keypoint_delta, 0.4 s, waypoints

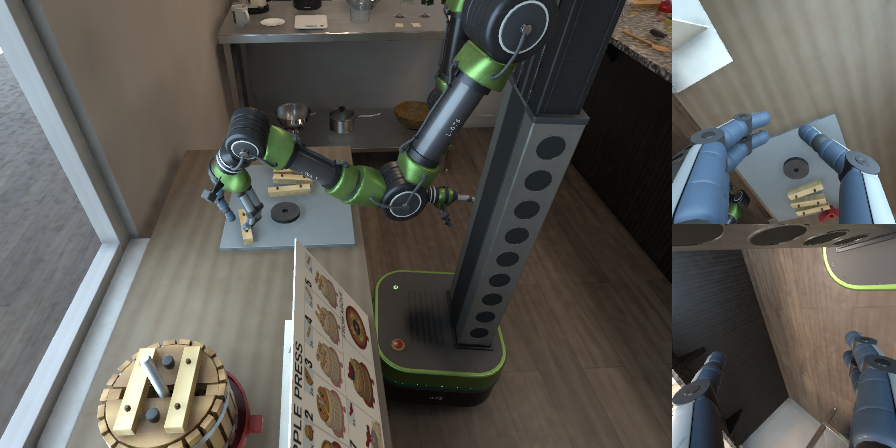R 473 1016 1201, 76 64 8, -65 75 12, 126, tips 0 -75 146, 12 74 147, -12 74 147. L -215 620 712, 4 100 -3, -88 5 47, 31, tips 0 25 145, 12 -23 146, -12 -23 146. Base. Camera 1604, 0 67 75, 100 0 0

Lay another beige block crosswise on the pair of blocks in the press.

R500500500500500500500500500t500500500i500500500m500500500 L546545662508500524480502480t500499500i500500500m500500500 B500500500
